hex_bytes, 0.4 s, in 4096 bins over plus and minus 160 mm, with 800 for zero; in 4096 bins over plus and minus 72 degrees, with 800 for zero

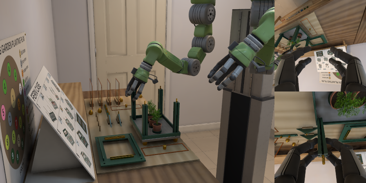R -37 385 1280, -48 87 -14, 22 -4 -97, 13, tips 19 -11 146, 18 18 146, -18 5 143, -18 -5 143. L 265 215 889, -63 76 12, -19 0 -98, 52, tips 18 34 147, 18 -33 146, -18 -33 146, -18 34 146. Base. Camera 550, 0 27 96, 100 1 0

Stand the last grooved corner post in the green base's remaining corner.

80080580F800800800F2180969F8C6800A029408009748F480068C8F4800800800800800800968800800800800800800800800800800800800800800800
